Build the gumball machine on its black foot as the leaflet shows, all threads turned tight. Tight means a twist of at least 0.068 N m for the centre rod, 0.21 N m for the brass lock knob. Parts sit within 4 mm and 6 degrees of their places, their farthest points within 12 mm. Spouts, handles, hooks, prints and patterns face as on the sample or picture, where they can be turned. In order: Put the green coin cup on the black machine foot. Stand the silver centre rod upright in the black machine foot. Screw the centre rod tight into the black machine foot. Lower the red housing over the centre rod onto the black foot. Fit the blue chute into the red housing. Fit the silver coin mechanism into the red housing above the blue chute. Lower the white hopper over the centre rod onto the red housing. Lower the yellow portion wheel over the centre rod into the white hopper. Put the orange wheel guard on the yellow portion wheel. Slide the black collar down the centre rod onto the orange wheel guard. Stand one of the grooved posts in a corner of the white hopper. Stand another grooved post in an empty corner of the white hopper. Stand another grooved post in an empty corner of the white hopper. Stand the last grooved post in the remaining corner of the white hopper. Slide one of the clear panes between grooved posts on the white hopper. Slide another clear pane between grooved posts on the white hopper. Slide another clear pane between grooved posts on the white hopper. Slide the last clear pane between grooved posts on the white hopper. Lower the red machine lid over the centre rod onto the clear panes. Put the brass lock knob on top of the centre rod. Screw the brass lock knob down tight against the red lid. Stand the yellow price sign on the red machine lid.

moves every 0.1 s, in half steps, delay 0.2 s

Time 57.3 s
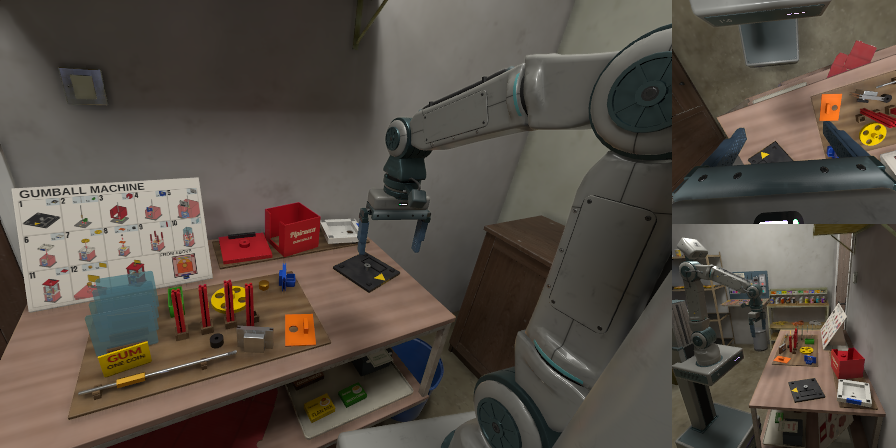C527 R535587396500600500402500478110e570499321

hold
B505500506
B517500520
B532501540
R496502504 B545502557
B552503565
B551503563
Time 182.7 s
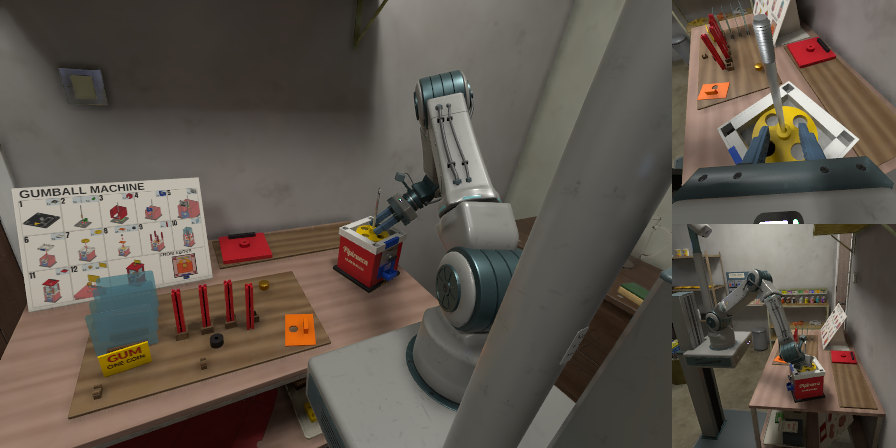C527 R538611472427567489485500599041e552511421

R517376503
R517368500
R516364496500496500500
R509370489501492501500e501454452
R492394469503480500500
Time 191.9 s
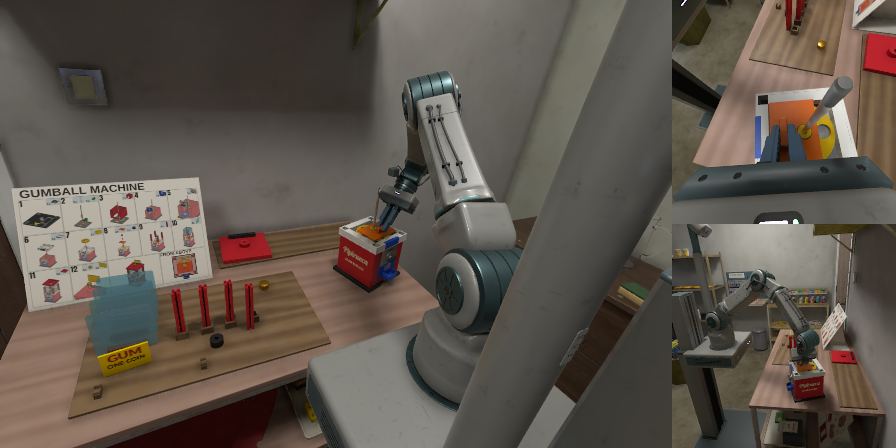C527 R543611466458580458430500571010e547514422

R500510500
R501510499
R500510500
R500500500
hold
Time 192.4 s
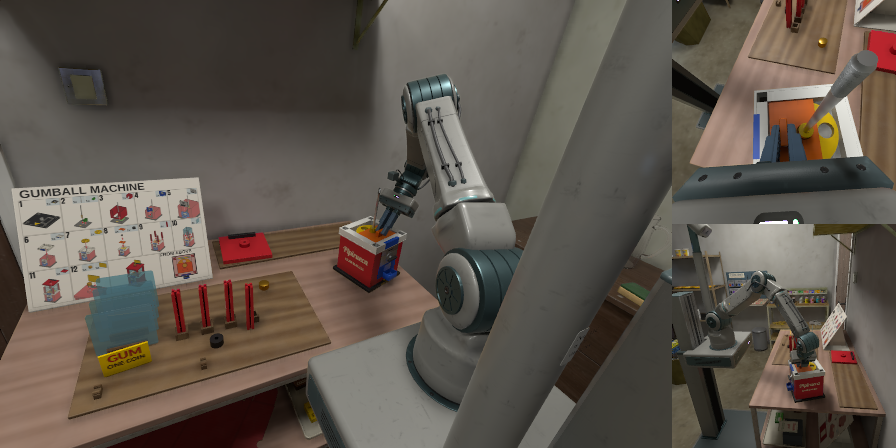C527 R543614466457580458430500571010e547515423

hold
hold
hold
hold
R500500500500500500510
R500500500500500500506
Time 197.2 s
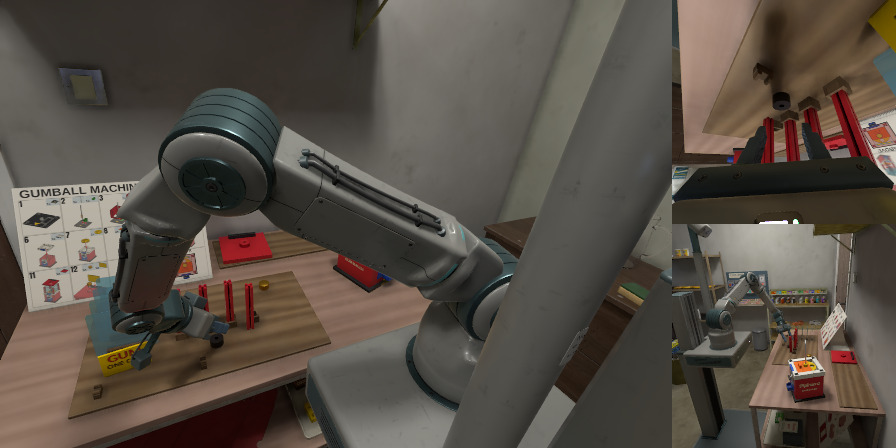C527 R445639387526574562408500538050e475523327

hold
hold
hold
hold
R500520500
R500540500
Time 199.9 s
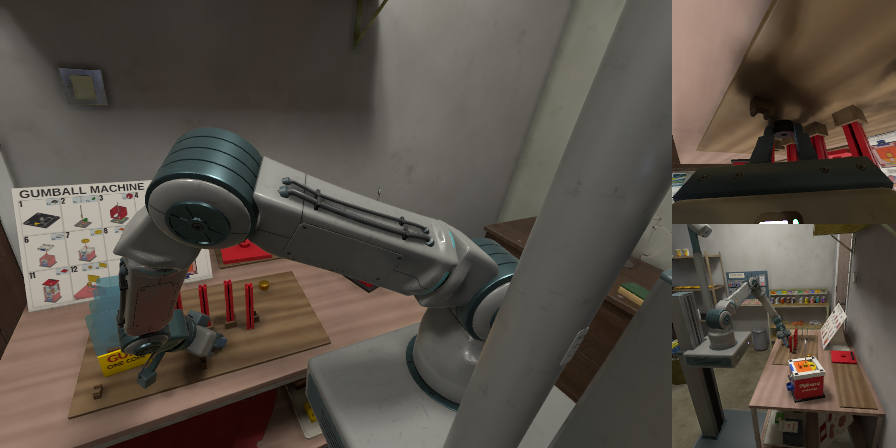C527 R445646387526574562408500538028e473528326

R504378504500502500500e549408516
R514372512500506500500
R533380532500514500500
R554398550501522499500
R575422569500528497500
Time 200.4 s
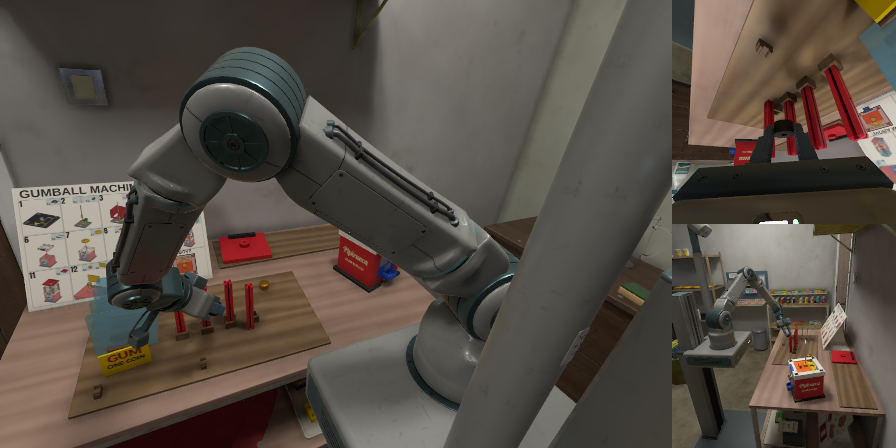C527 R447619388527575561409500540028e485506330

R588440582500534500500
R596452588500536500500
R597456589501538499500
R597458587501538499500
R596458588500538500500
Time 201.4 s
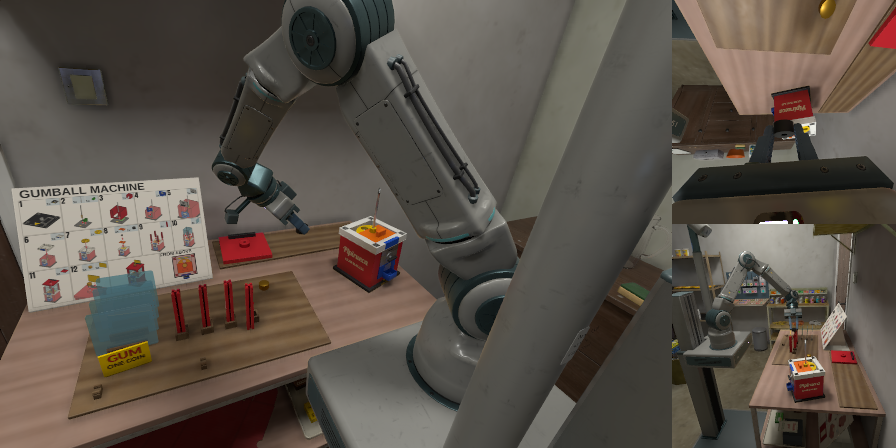C527 R493590430557574535448500585028e501491356

R595458587501536499500
R593456585501536499500
R593456585500536500500
R593458585500536500500
R592462584500536500500
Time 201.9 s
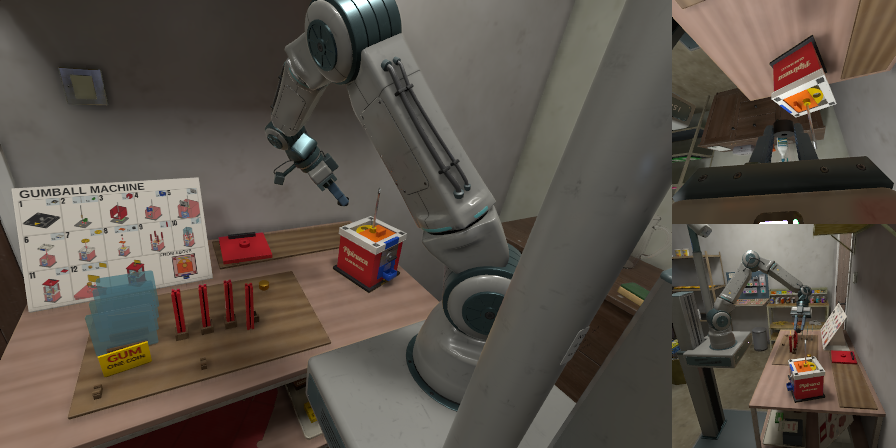C527 R517579451566574514479500598028e505493373

R581474575500532500500
R567488563500526500500
R545508540501516499500
R524518522501510499500
R507516507
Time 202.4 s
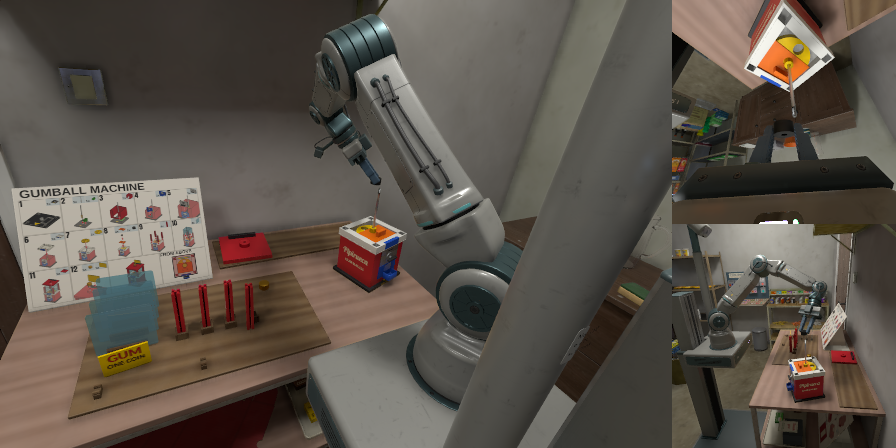C527 R537572470567574495507500600028e508501391

hold
hold
hold
R500500500
hold
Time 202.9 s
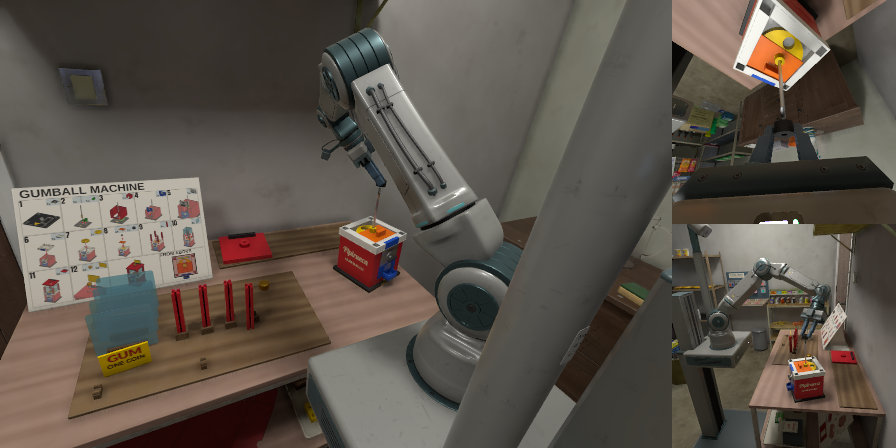C527 R539575472567574494510500600028e508502393

hold
hold
R500502500
hold
hold
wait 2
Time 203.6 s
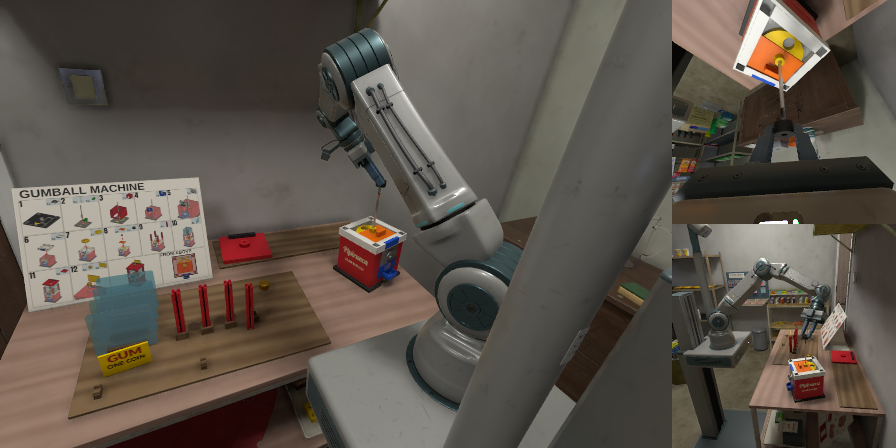C527 R539575472567574494510500600028e508503393

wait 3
R500502500
R499506501
R499510501
R500510500
R500510500
R500510500
R500512500
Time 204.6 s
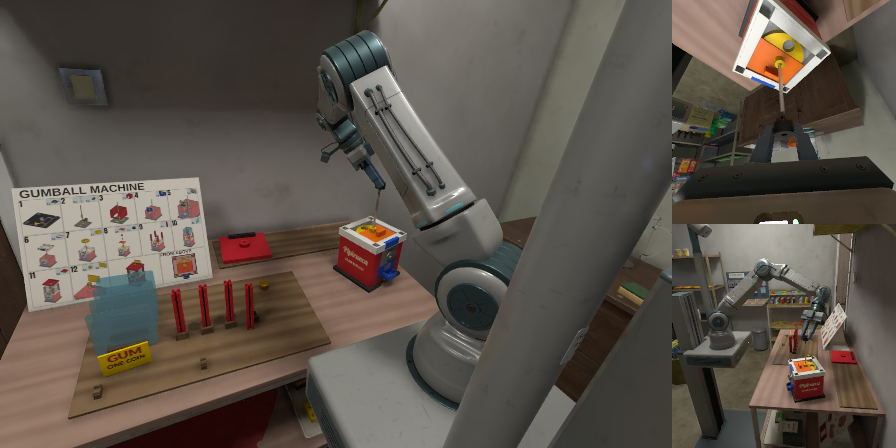C527 R539577472567574494510500600028e507503394

R500512500
R500510500
R500510500
R501510499
R501512499
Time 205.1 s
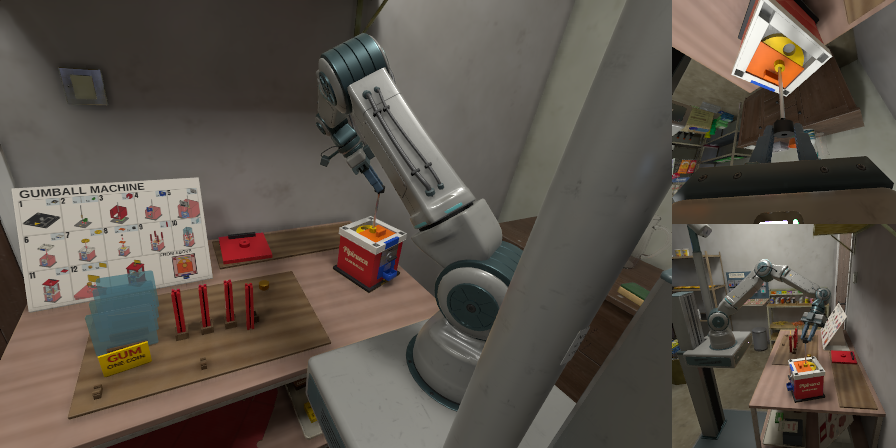C527 R539580472567574494510500600028e507504394

R500510500
R499510501
R501510501
R501508501
R500504500
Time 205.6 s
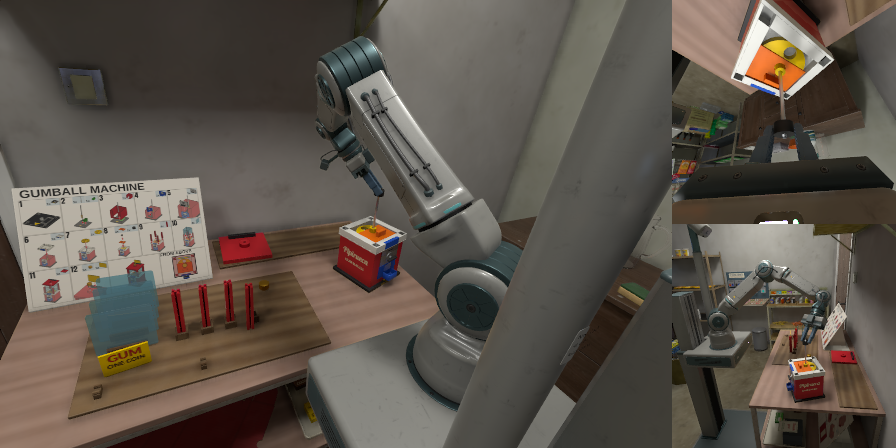C527 R539583472567574494510500600028e506506395

hold
hold
hold
R500508500
R500518500
R501534499
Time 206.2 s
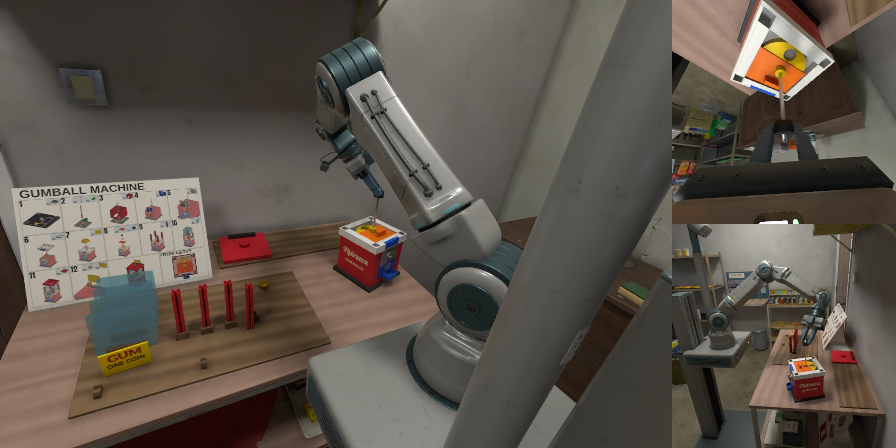C527 R539584472567574494510500600028e506506395

R503546500
R500556500
R500562500
R500566500
R500564500
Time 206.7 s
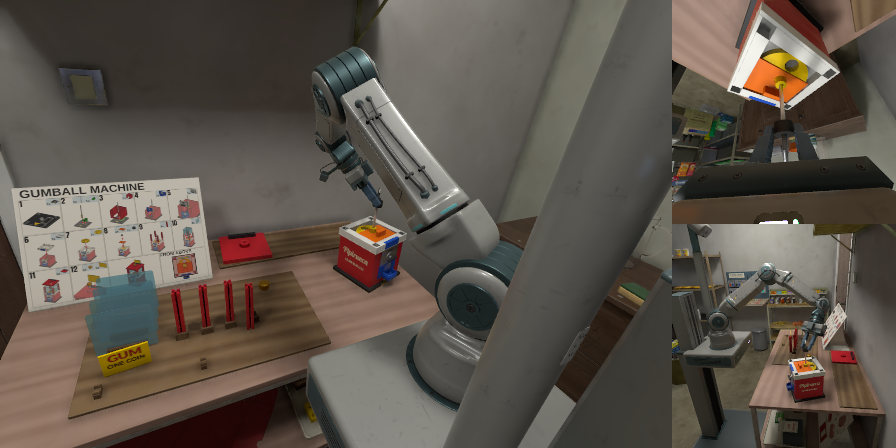C527 R539594472567574494510500600028e503511398

R500554500
R500544500
R500530500e503512511
R500518500e504506507
R501506499
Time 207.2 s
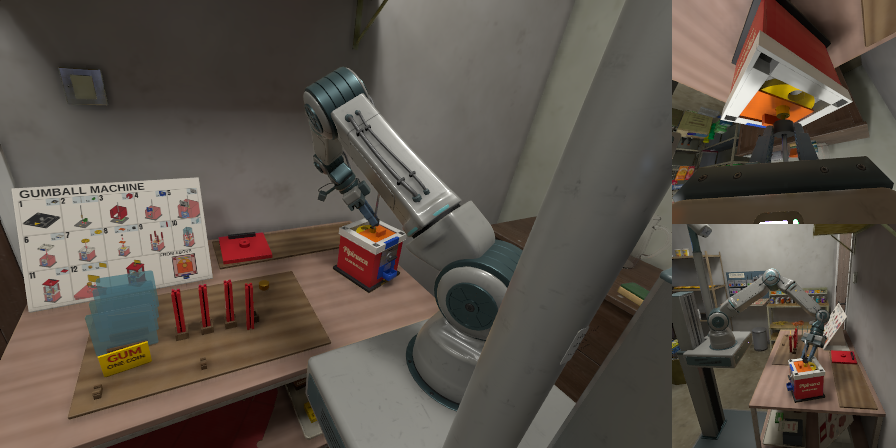C527 R539608472567574494510500600028e501518402

hold
hold
R500504500
R500500500
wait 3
R500500500500500500522
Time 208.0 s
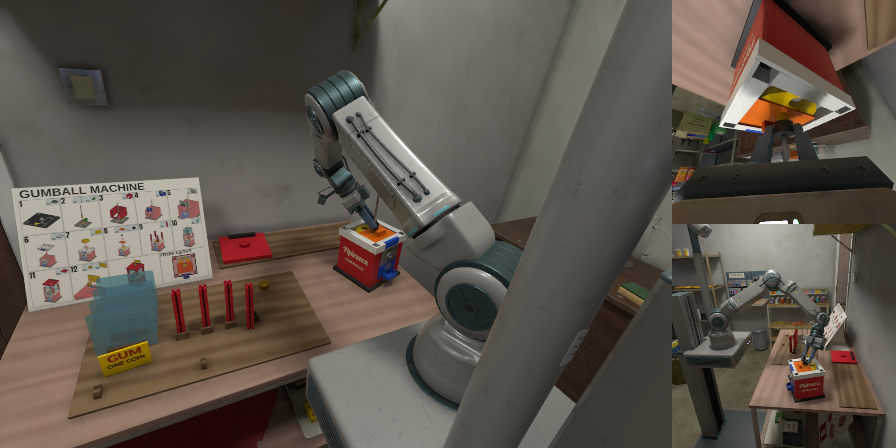C527 R539610472567574494510500600028e501518402

hold
hold
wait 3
R494486500
R484470501
R475452500499500501500
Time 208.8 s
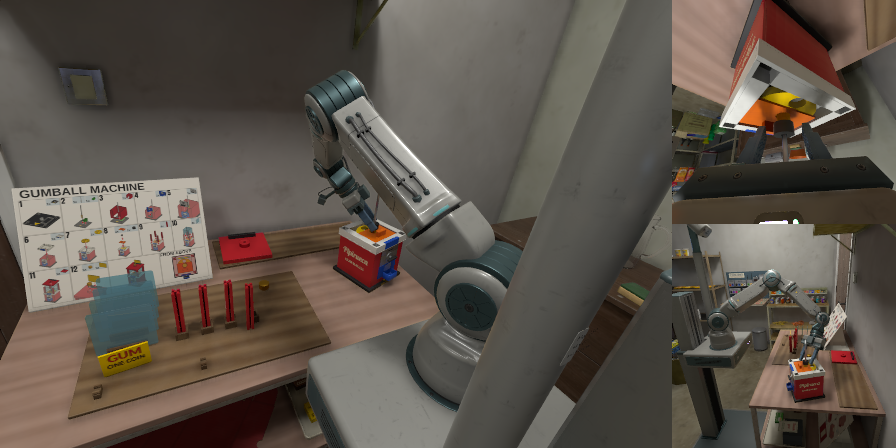C527 R539610472567574494510500600050e501518402

R466444494499498501500
R452450477498494507500
R436468454498492516500
R419488431498488521500
R411502416497486525500
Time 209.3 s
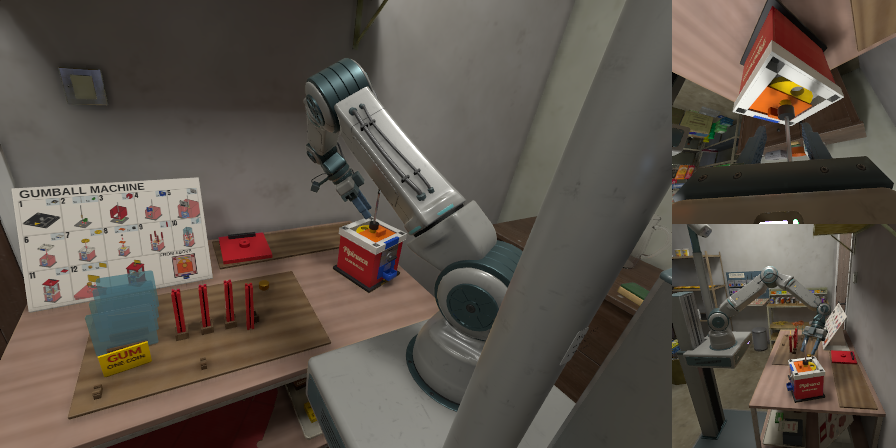C527 R530598469564576495507501600050e502509394

R407512406495484527500
R408514405495484527487
R407514404495484527500
R407514404495484527500
R408514405494484528500
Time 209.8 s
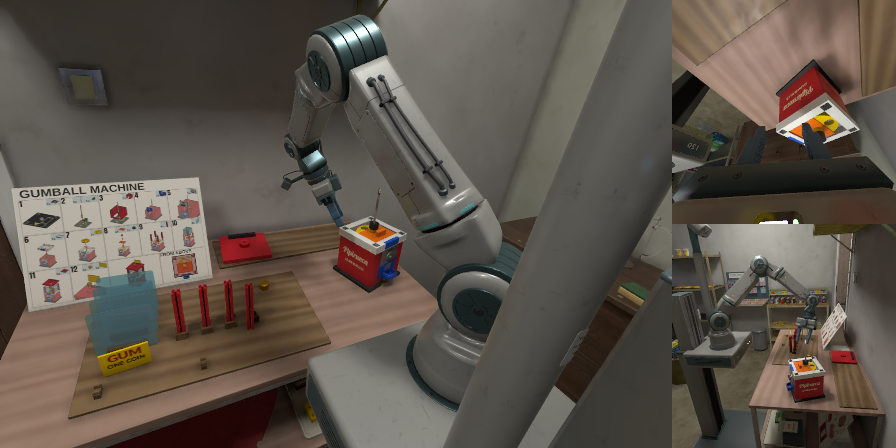C527 R507600447546589500493504600038e504496378

R408514405495484530500
R408514405495484530500
R407512404495484527500
R406514405495484527500
R408516408497486528500
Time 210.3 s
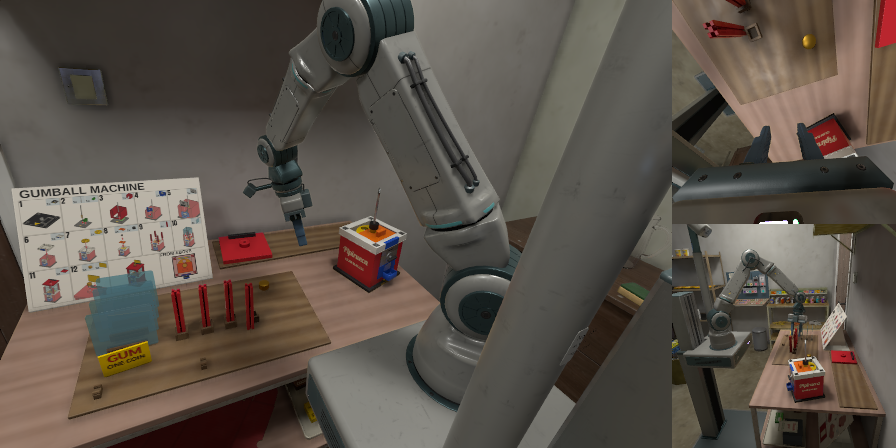C527 R483603423523597501478504597037e508488366

R419522417497486525500
R435528430497488520500
R457534455497492514500
R478532477
R493520493
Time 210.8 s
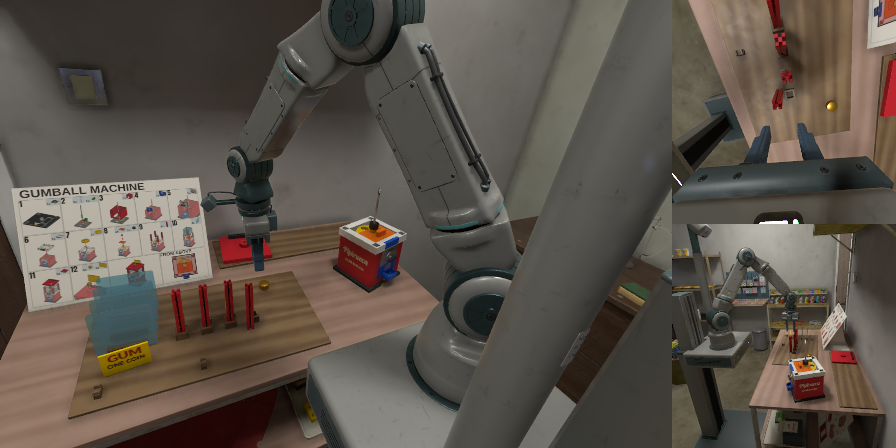C527 R463609401503600500466501594037e508488361

hold
hold
hold
hold
hold
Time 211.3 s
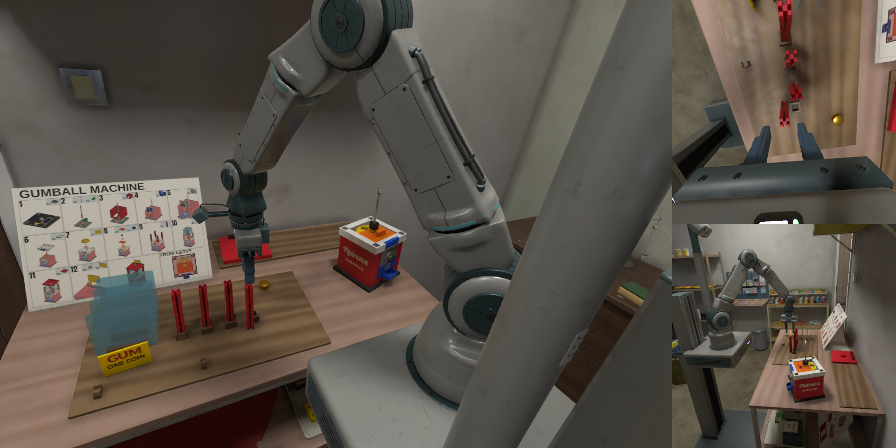C527 R461612400501600500465500594037e506489362

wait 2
R500514500
R499532501
R499550501
R499556501
R500550500
R501538501
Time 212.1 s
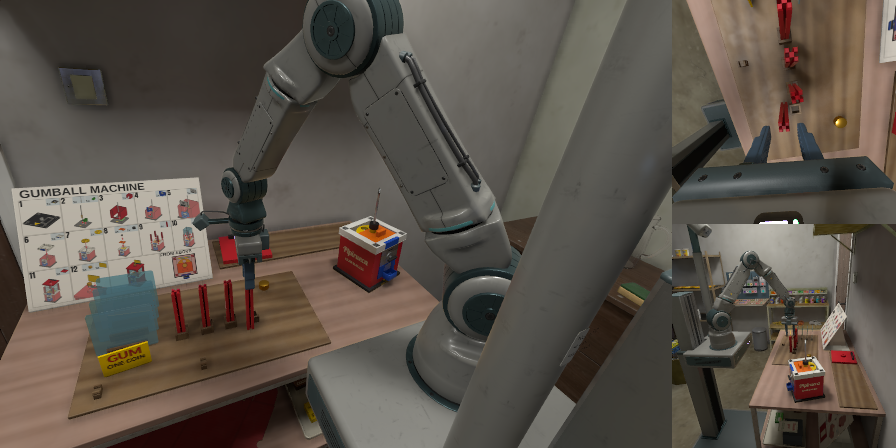C527 R461620400501600500465501594037e501493364

R501520499
R500506500
hold
R500500500500500500463
hold
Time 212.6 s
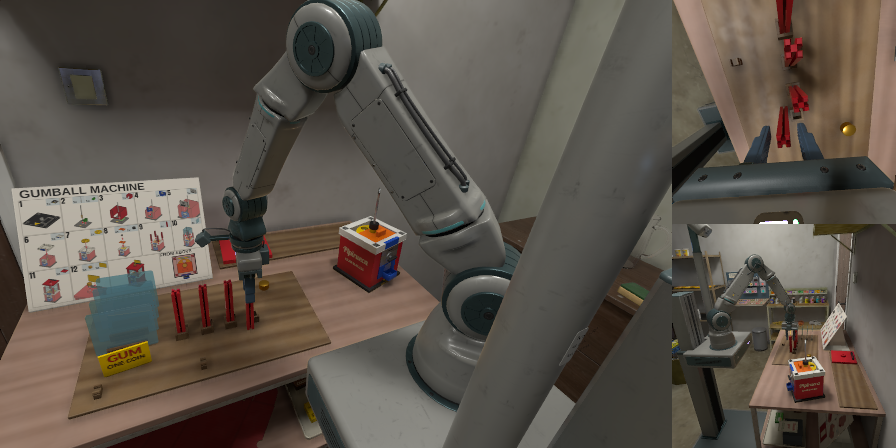C527 R461626400501600500465500594037e499496366

hold
hold
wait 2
R501480501
R501460501
R507438504
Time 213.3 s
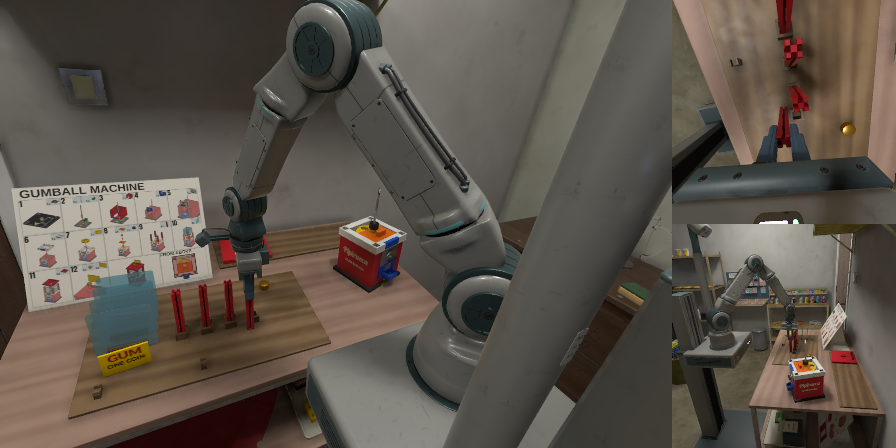C527 R461626400501600500465500594016e499495366

R515428510500498500500
R540422530500494500500
R567426549500492500500
R589436564500490500500
R598444570500488500500
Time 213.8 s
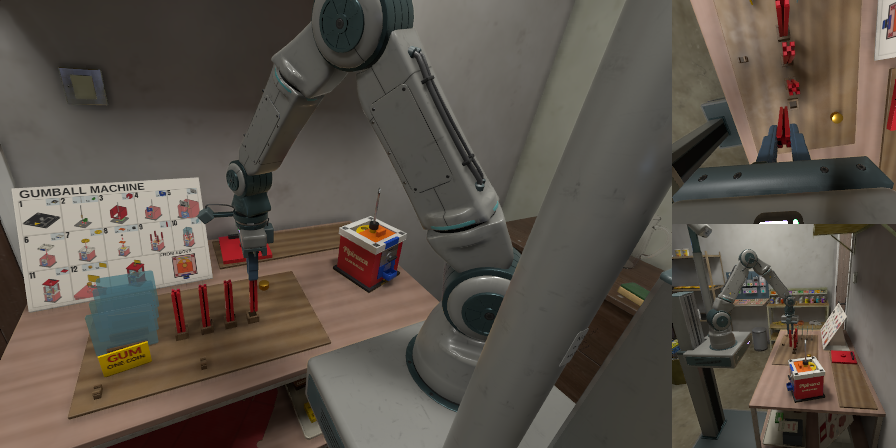C527 R466609404501600500462500593016e512485363

R601448573500488500500
R601448575500488500500
R602448574500488500500
R601448573500488500500
R601450573501488499500
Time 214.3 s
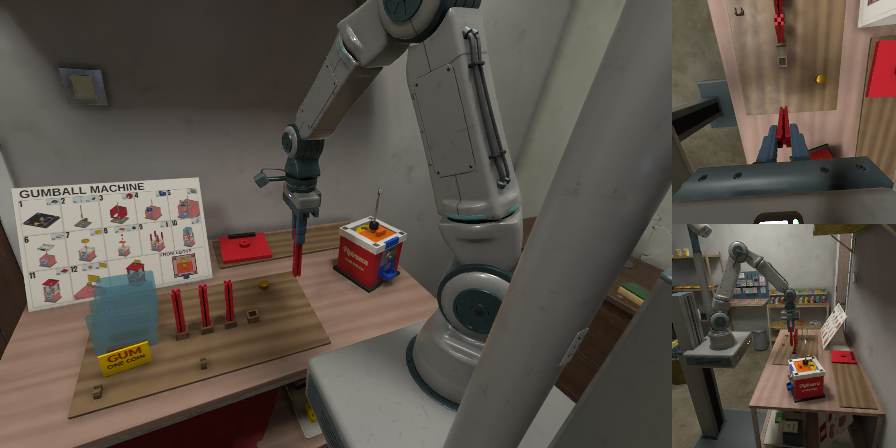C527 R491595422500600500453500588016e529478367

R602450574501488499500
R603452575500488500500
R603456575500488500500
R603462575501486499500
R605466577501486499500
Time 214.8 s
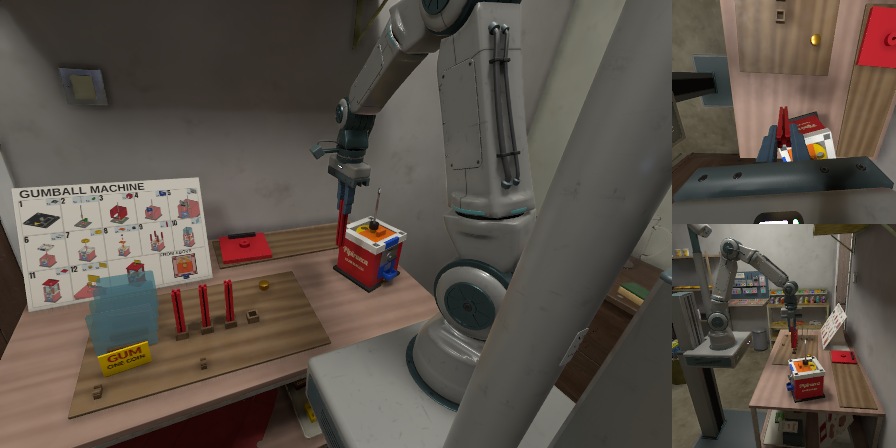C527 R517582441500600499444500583016e539477370

R608472577500488500500
R606482578500488500500
R605498577501486499500
R601514573501486499500
R582536559500490500500
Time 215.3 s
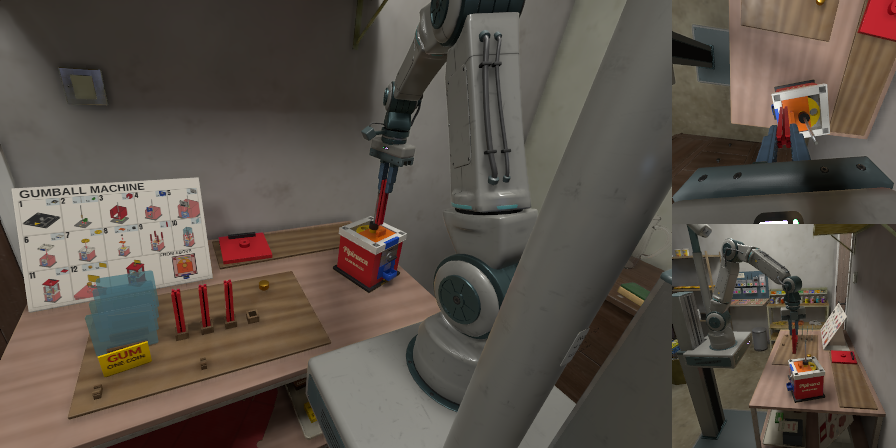C527 R544575460500600500435500576016e544480382

R557552542500494500500
R529554522
R511542509501498499500
R503522503
R499508501
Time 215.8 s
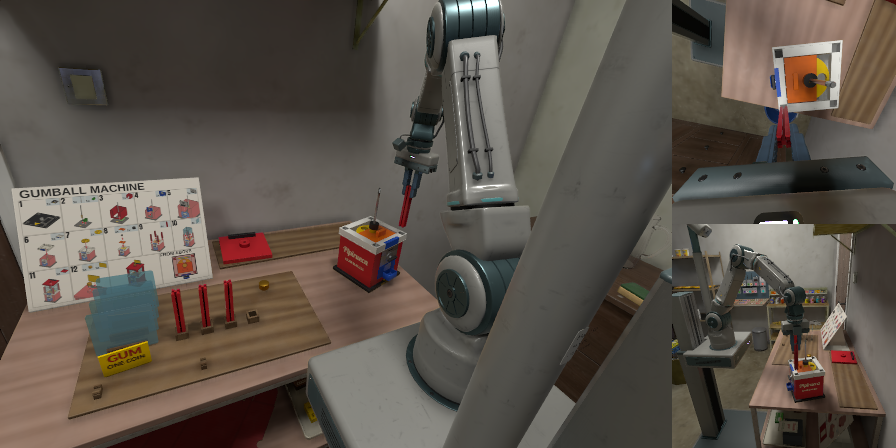C527 R560586472500600499430501571016e546487395

hold
hold
hold
hold
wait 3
R500500497
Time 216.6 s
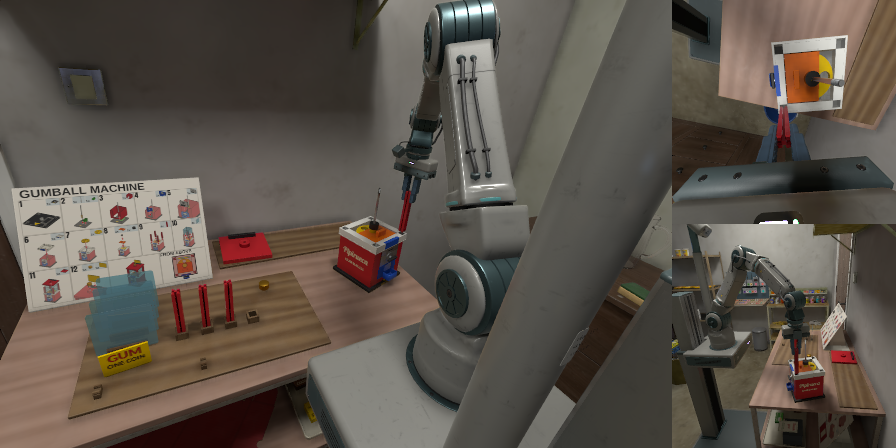C527 R560588472500600500429501571016e546488396

R500502497
R500504497
R499508499
R500510500
R500510500
R500510500
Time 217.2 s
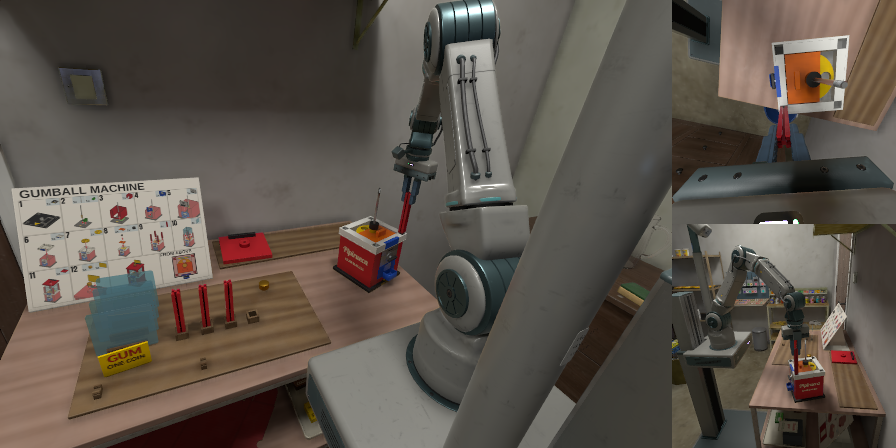C527 R560589472500600500429501571016e546488396

R500510500
R500510500
R500510500
R501510499
R501510499
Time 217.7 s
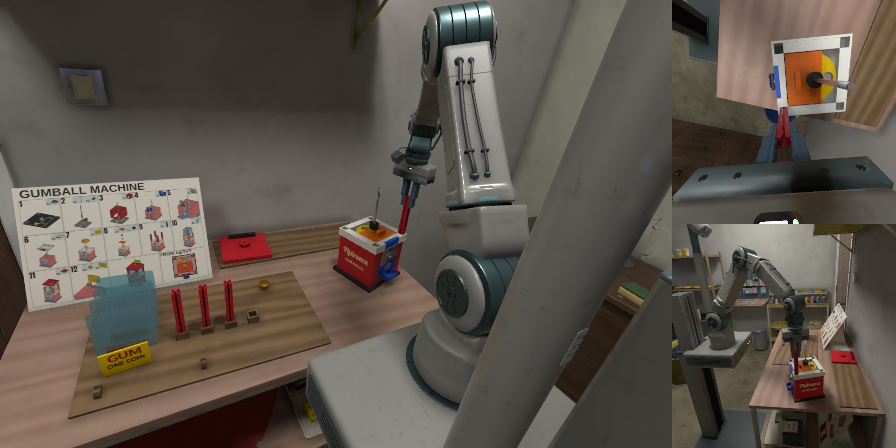C527 R560592472500600500429501571016e546489397

R500510500
R500510500
R500510500
R500512500
R500500500
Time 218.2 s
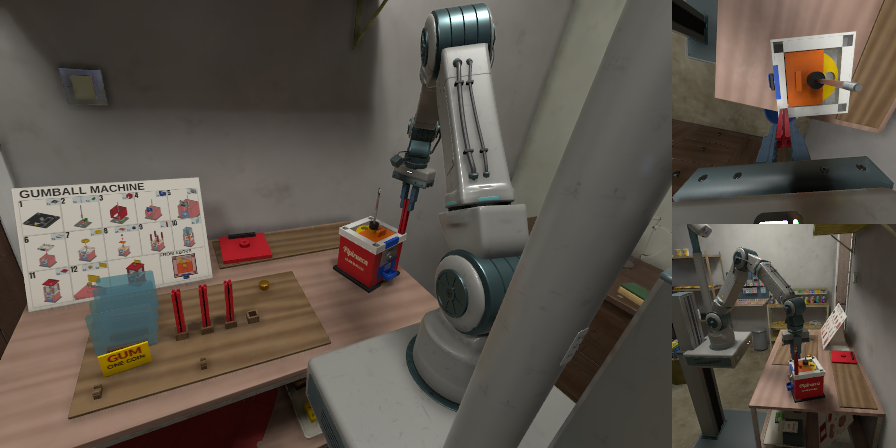C527 R560594472500600500429500571016e546489398

hold
hold
hold
hold
hold
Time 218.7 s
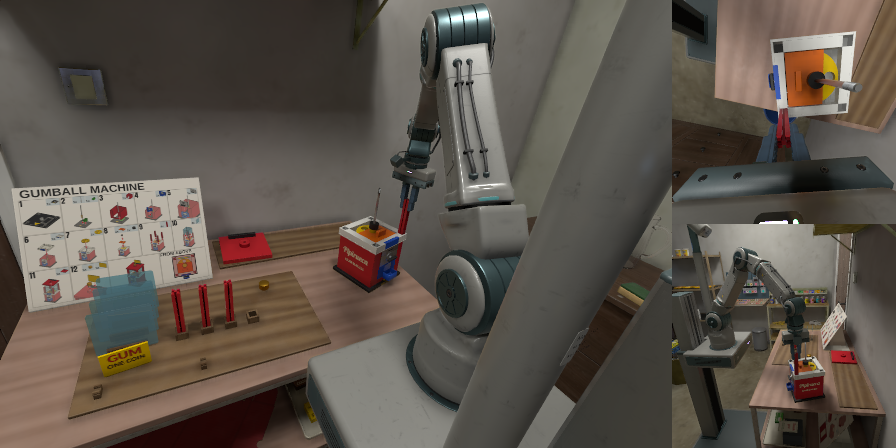C527 R560594472500600500429500571016e546489398

R500500500500500500521
hold
hold
hold
hold
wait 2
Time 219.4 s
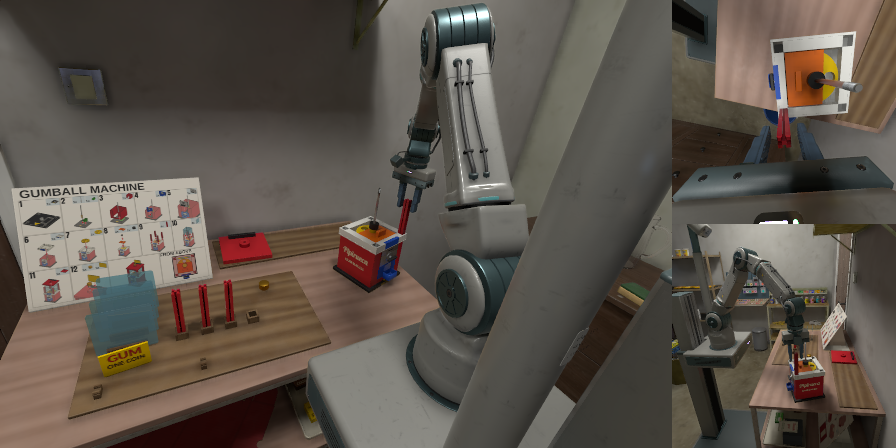C527 R560594472500600500429500571037e546489398

R501480499
R501458499
R496440496
R490436490
R472450468500504500500
R453472445500506500500
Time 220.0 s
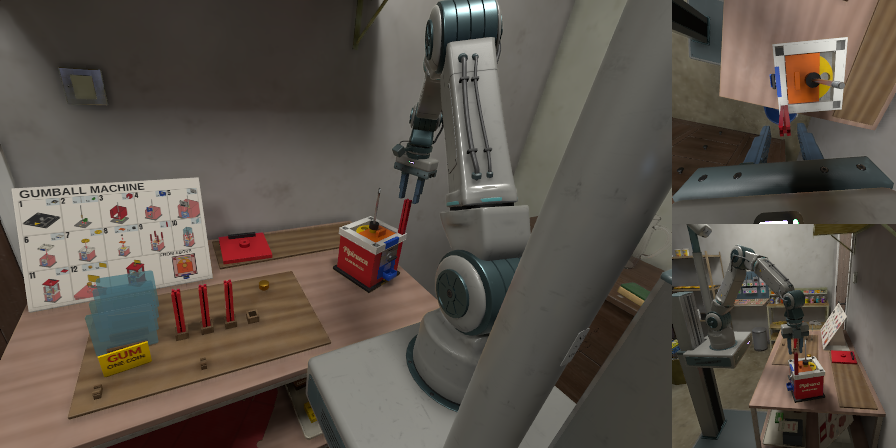C527 R559584471500600500429500571037e546486393

R429496421500508500500
R417514408500508500500
R407524404500510500500
R400526408500510500500
R391528416500510500500
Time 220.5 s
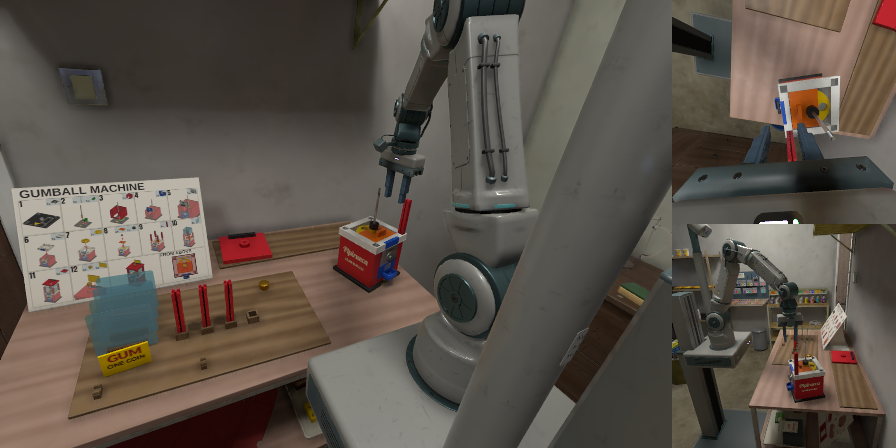C527 R542583451500600501434500575037e544478376

R387530423499508501500
R384530429499508501500
R382530433499510501500
R379530436500510500500
R378530440500510500500
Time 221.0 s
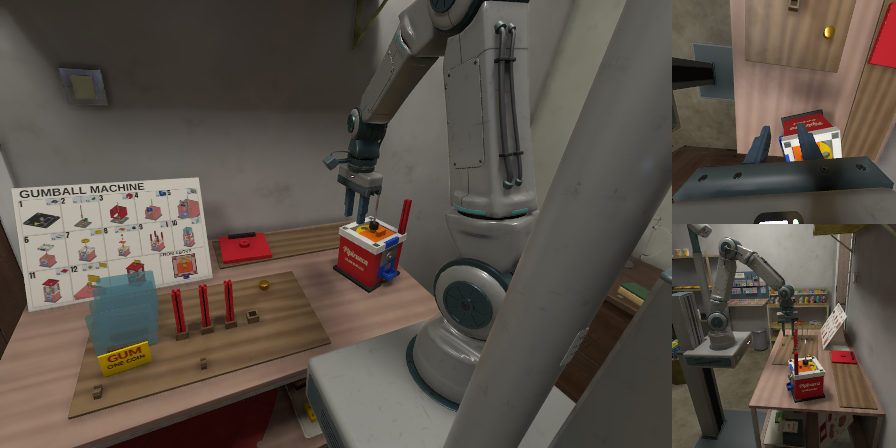C527 R513590432500600501441500581037e538476368

R377530441500510500500
R377530441499510501500
R377530441499510501500
R377530444499510501500
R377530444500510500500
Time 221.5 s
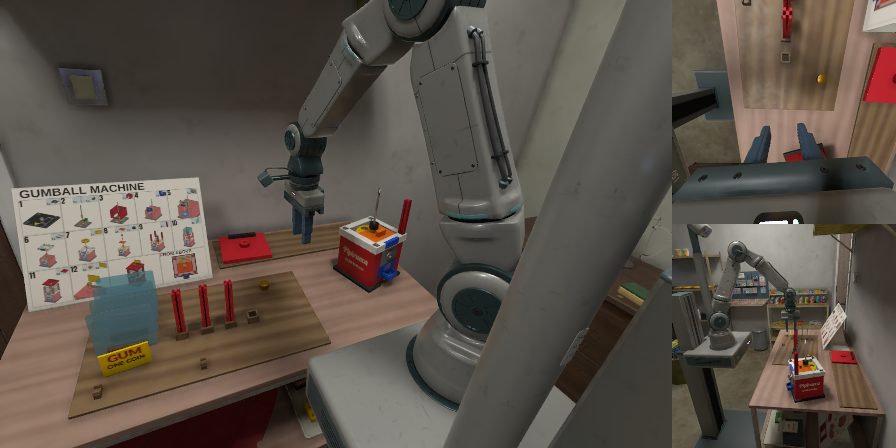C527 R481598417501600500448500586037e523481366

R379532444501510501500
R391538447501508501500
R407544456499506501500
R440542472499504501500
R471536487
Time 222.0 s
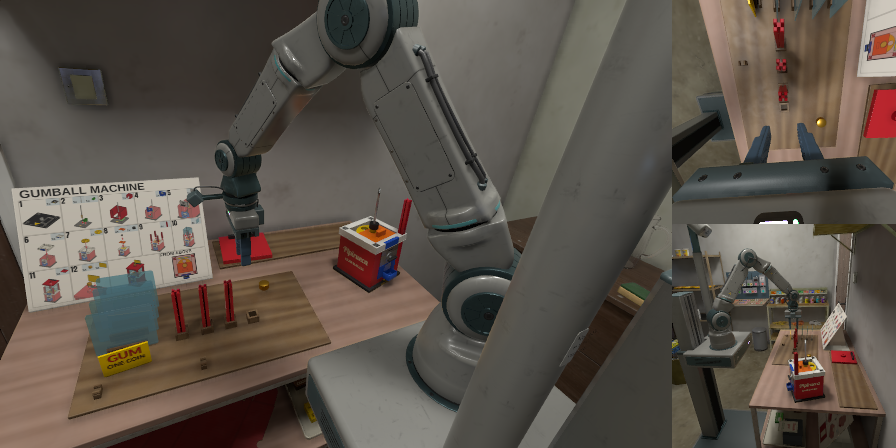C527 R452607403501600501455500589037e504490363

R492520497
R497508500
hold
hold
hold
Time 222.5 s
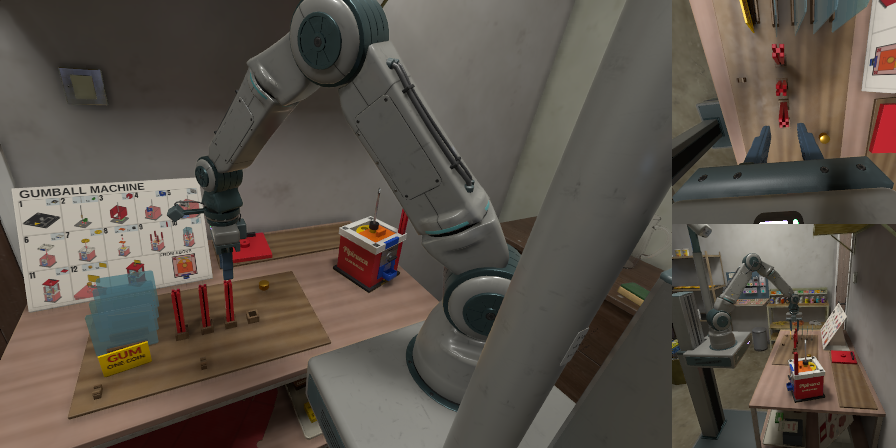C527 R448613401500600500456500590037e500494363

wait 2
R503514500500504500500
R503532500500506500500
R501550501
R499554501
R501550501
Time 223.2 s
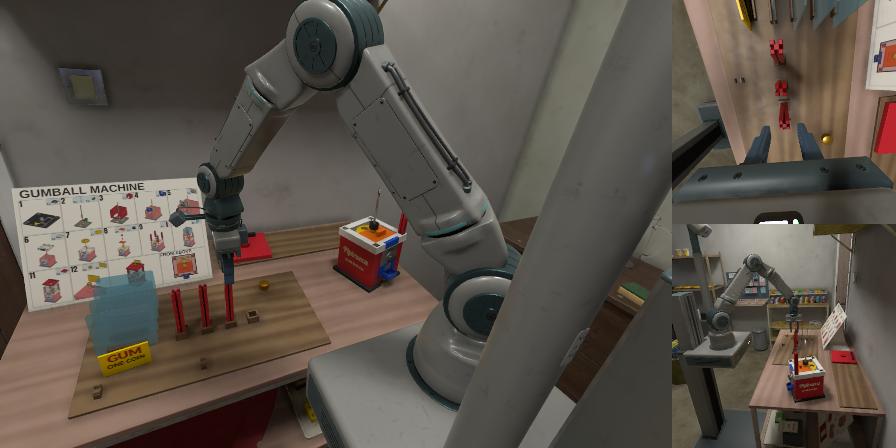C527 R449618401500600500458500591037e497496364

R501536501
R500520500
hold
hold
R500498500500500500463
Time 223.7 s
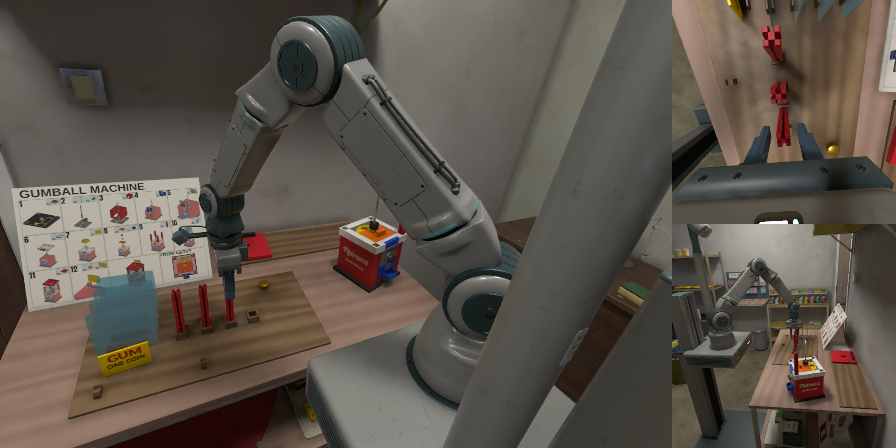C527 R449626402501600500458500591037e494500367

hold
hold
hold
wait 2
R500480500
R501460501
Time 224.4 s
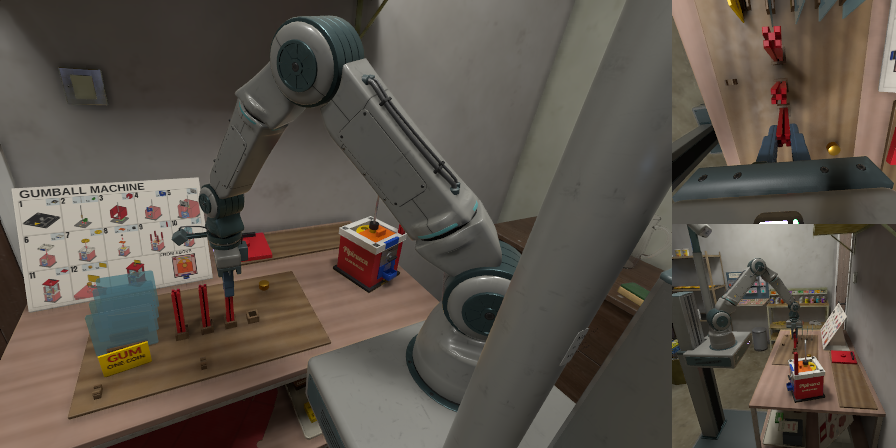C527 R449626402501600500458500591016e494500366

R506440503
R514432512
R533428535500496500500
R557434559500494500500
R576444579500492500500
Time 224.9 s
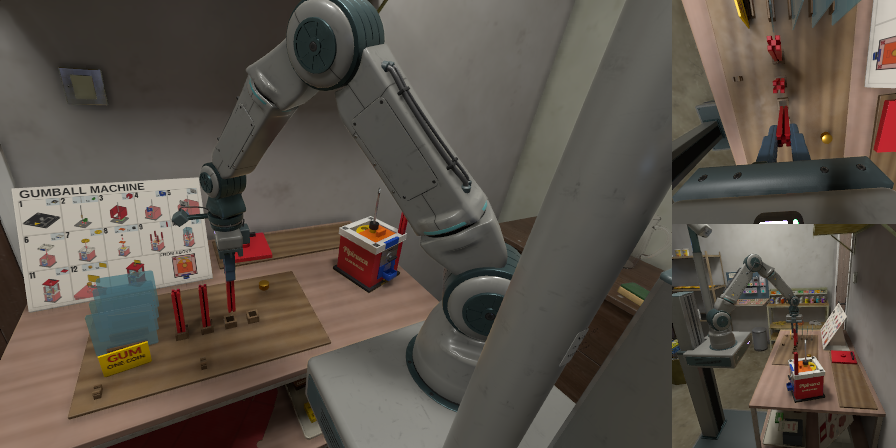C527 R451612404500600501457500590016e502493364

R586452586499490499500
R589456589499490499500
R589458592500490500500
R589458592500490500500
R589458592501490499500
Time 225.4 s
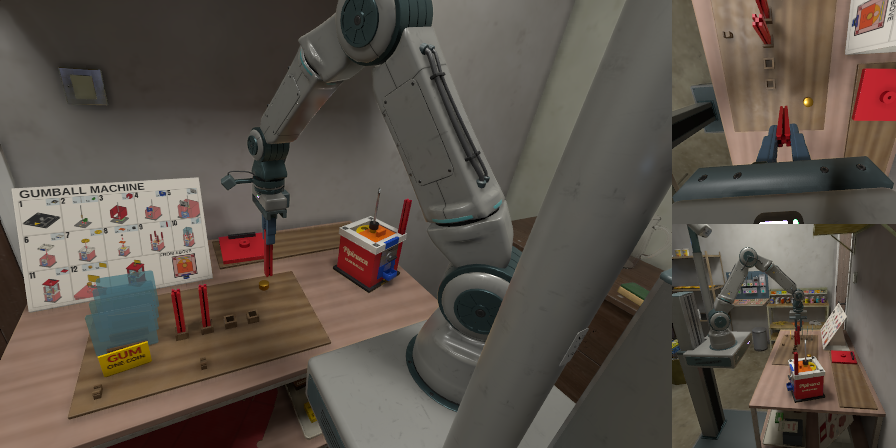C527 R473599426500600500450500587016e516486372

R589460592501490499500
R590460591500490500500
R590462591500490500500
R590464591500490500500
R589468592501490499500
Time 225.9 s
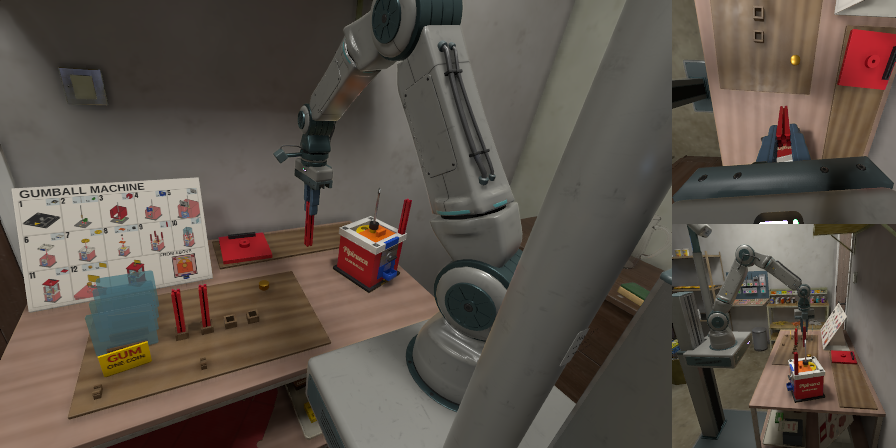C527 R496589449500600500442500582016e526485381

R590470594500492500500
R590474594500490500500
R593480594500490500500
R592488595501490499500
R590498594503490500500
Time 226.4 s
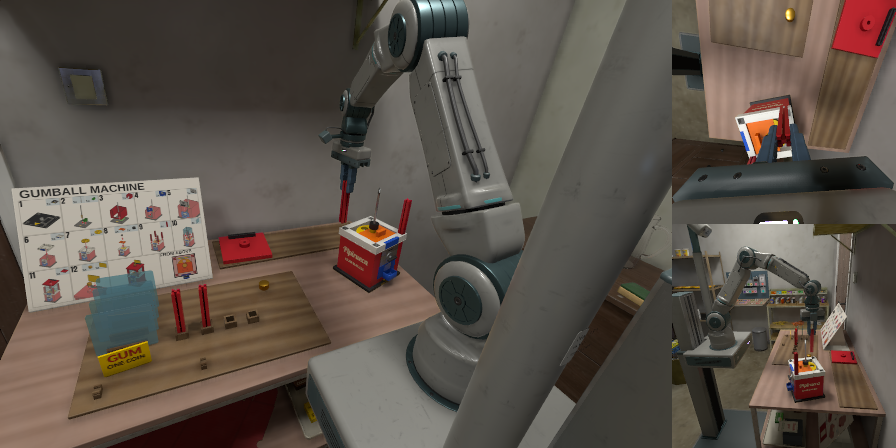C527 R519582473500600499435501576016e533489394

R582510585503490500500
R571520571500492500500
R546528547
R524530524
R508518509
